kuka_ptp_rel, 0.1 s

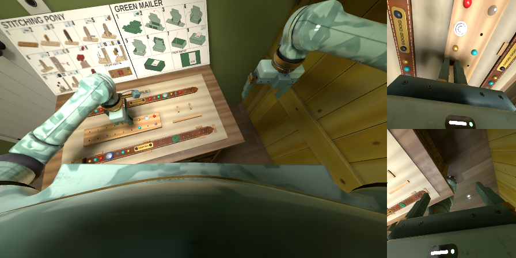R joints 87 55 -86 118 121 -110 98, 409 -240 1028, -1 0 -100, 0 -100 0, 110. L joints 23 46 -31 115 94 -127 11, 377 287 883, 0 0 -100, -96 -27 0, 12. Torso joints 385. Base. Camera 110 0 1398, 40 0 -92, 0 -100 0

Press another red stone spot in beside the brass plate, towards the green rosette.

L: PTP_REL {A1 0.82, A2 0.55, A3 -0.33, A4 0.54, A5 1.35, A6 -0.67, A7 1.06}
L: GRIP(0.4)
